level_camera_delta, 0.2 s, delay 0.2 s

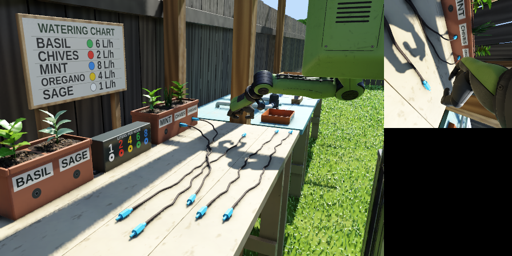R 211 292 1218, 30 75 59, -93 9 36, 13, tips 17 27 106, 17 67 108, 7 43 74, -10 40 66. Base. Camera 370, 0 26 96, 100 0 0

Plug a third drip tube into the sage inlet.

R512517502495503511500t500500500i500500500m500500500r500500500 B500500500
